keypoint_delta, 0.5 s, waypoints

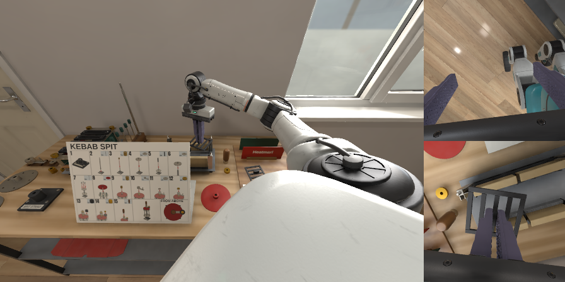R -56 399 525, 0 100 -1, -89 1 45, 7. L -312 196 -197, 0 100 0, 61 0 79, 128. Base. Head -52 38. Camera 561, 0 61 79, 100 0 0

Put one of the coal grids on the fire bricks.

R385507516496501515504501491 L500500500500500500500500500 B500500500
